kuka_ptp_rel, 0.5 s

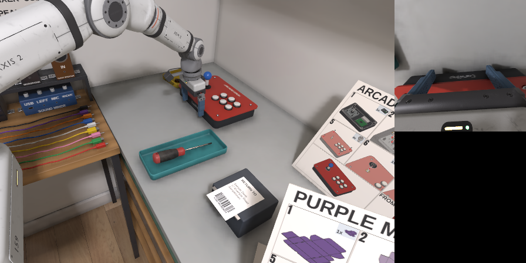R joints -28 72 52 -3 52 28, 710 344 34, 8 0 -100, -4 100 0, 110. Torso joints 570. Base. Camera 319 -346 554, 40 66 -63, 88 -48 6

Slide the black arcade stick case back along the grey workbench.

PTP_REL {A1 0.67, A2 1.39, A3 -3.03, A4 0.14, A5 1.55, A6 -1.39}
GRIP(109.5)
